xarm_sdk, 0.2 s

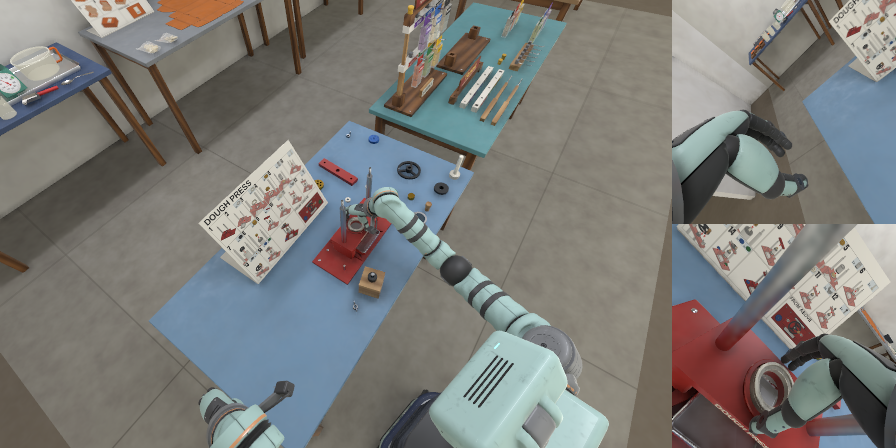R 751 -255 103, 0 -1 -100, 98 21 0, 70, tips 12 -2 104, 18 81 106, 3 81 105. L 498 310 383, 0 0 -100, -93 -37 0, 33, tips 12 -17 104, 17 -62 105, 4 -62 105. Base. Camera 325 179 1019, 43 -35 -83, -68 -73 -5
right.set_servo_cartesian([751.0, -255.3, 102.8, 179.9, 0.4, 101.9])
right.set_gripper_position(739)
right.move_thumb(12.4, -1.8, 104.3)
right.move_index(18.0, 80.8, 105.5)
right.move_middle(3.2, 81.0, 105.4)
left.set_servo_cartesian([498.1, 309.6, 382.7, -179.8, -0.1, -68.0])
left.set_gripper_position(349)
left.move_thumb(12.2, -16.6, 104.3)
left.move_index(17.4, -62.4, 105.3)
left.move_middle(3.5, -62.3, 105.1)
base.move(0.0, 0.0, 0.0)

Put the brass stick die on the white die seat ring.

right.set_servo_cartesian([750.7, -255.1, 104.4, 179.9, 0.4, 101.9])
right.set_gripper_position(740)
right.move_thumb(12.6, -2.1, 104.2)
right.move_index(18.0, 80.6, 105.5)
right.move_middle(3.2, 80.7, 105.4)
left.set_servo_cartesian([498.3, 309.6, 382.6, -179.9, -0.1, -68.0])
left.set_gripper_position(351)
left.move_thumb(12.4, -16.5, 104.4)
left.move_index(17.4, -62.6, 105.4)
left.move_middle(3.6, -63.1, 104.9)
